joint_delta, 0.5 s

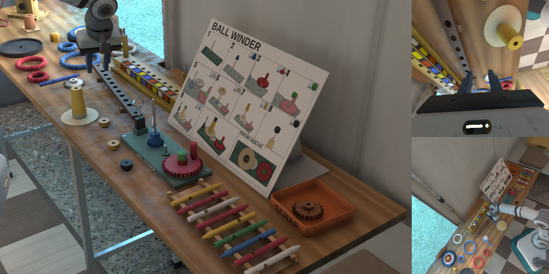R joints -31 13 107 25 59 -87, 427 317 117, -14 34 -93, -96 -27 4, 36. Torso joints 322. Base. Camera 536 -1147 745, 11 85 -51, 99 -13 0

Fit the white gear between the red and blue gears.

R378545511574432432500 B500500500
